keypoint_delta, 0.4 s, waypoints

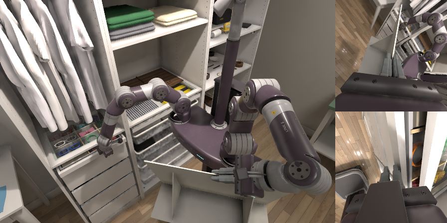R -416 950 777, -26 91 33, -58 -42 70, 13. L 126 498 317, -63 65 42, 18 -41 90, 7. Base. Camera 959, -2 63 78, 100 4 0

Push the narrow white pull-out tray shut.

R478500526502501498497497505 L500500500499501495502496507 B500500500
